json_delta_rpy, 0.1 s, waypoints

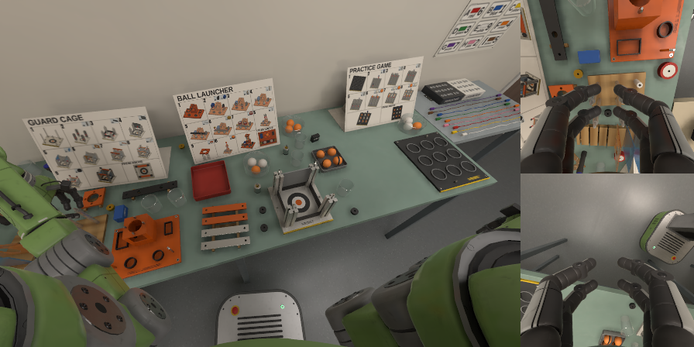R 228 -612 191, 0 0 -100, -47 88 0, 29, tips 19 -23 146, 18 23 147, -18 23 147, -18 -23 147. L 406 556 166, 1 -2 -100, -99 -11 0, 17, tips 18 16 146, 18 -17 146, -18 -16 146, -18 17 146. Base. Camera 105 -5 732, 58 -4 -81, -6 -100 0

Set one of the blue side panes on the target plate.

{"right": {"position": {"x": 0.1, "y": 0.0, "z": 0.1}, "rotation": {"roll": -0.2, "pitch": 0.0, "yaw": -0.1}, "thumb": {"thumb_x": -0.7, "thumb_y": -0.6, "thumb_z": 0.6}, "middle": {"middle_x": 0.0, "middle_y": 0.4, "middle_z": -0.4}, "ring": {"ring_x": 0.0, "ring_y": 0.0, "ring_z": 0.6}}, "left": {"position": {"x": -40.8, "y": 55.2, "z": -3.2}, "rotation": {"roll": 1.0, "pitch": -0.3, "yaw": 4.0}, "thumb": {"thumb_x": 0.0, "thumb_y": 0.8, "thumb_z": 0.0}, "index": {"index_x": 0.0, "index_y": -0.5, "index_z": 0.0}, "middle": {"middle_x": 0.0, "middle_y": 0.2, "middle_z": 0.0}, "ring": {"ring_x": 0.0, "ring_y": 0.1, "ring_z": 0.0}}, "base": {"forward": 0.1, "left": 0.2, "turn_left": 0.0}}
